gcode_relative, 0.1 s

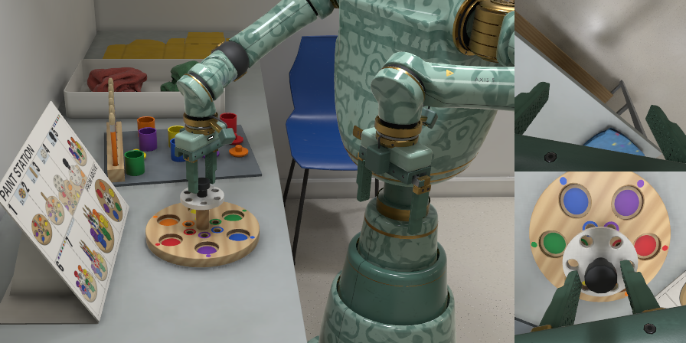R 493 -95 134, 1 1 -100, 93 37 1, 45. L 410 370 272, 1 0 -100, 0 100 0, 110. Base. Camera 1136 1109 843, -49 -75 -45, -84 54 1

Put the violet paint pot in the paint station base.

T1 G91 G1 X-0.1 Y-0.6 Z7.3
